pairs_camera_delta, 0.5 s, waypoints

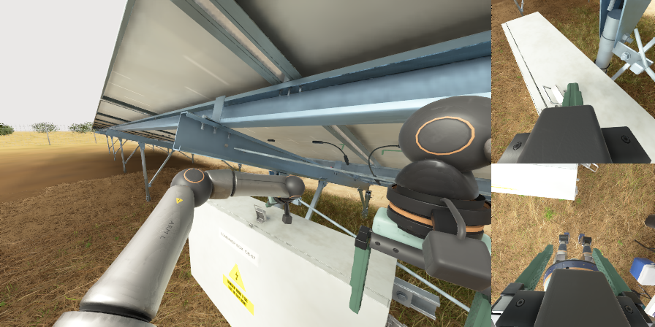R 186 198 196, 0 98 20, 70 15 -70, 80. L 97 172 683, -19 45 87, 97 -6 24, 0. Camera 1467, 0 -98 -20

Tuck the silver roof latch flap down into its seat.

R: position x=+0 y=+0 z=+0 | L: position x=-35 y=+17 z=-8 rotation rx=+0.0 ry=+0.5 rz=+0.2
